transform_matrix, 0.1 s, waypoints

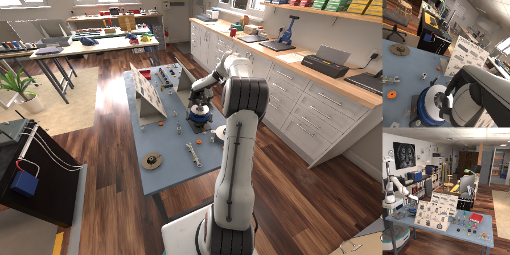R 665 -196 157, -2 0 -100, 58 81 -1, 0, tips 24 52 154, 26 80 156, 9 62 98, -14 58 87, -30 57 79. Base. Head -22 45. Camera 17 124 689, 66 -27 -71, -37 -93 0
matrix: -0.815 0.580 -0.019 0.665 0.580 0.815 0.001 -0.196 0.016 -0.010 -1.000 0.157; gripper: 0.000; thumb: 0.024 0.052 0.154; index: 0.026 0.080 0.156; middle: 0.009 0.062 0.098; ring: -0.014 0.058 0.087; little: -0.030 0.057 0.079
base: 0.000 0.000 0.000
head: -0.384 0.782

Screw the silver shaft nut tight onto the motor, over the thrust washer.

matrix: -0.297 0.955 0.005 0.663 0.955 0.297 -0.005 -0.198 -0.006 0.004 -1.000 0.157; thumb: 0.025 0.056 0.153; index: 0.026 0.077 0.155; little: -0.029 0.057 0.079
